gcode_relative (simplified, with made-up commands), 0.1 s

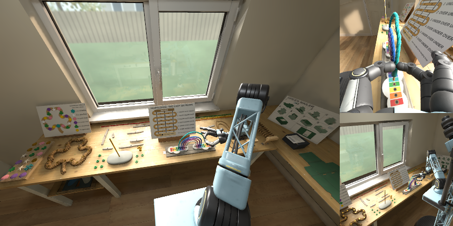R 545 -207 123, 21 93 -30, 97 -22 0, 1, tips 0 -14 158, 30 98 175, 0 10 162, -30 97 175. Base. Camera 23 187 906, 75 -14 -65, -19 -98 0

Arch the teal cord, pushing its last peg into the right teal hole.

G91 G1 X0.5 Y1.9 Z-6.2 A3.8 B-1.0 C0.0 S0.0
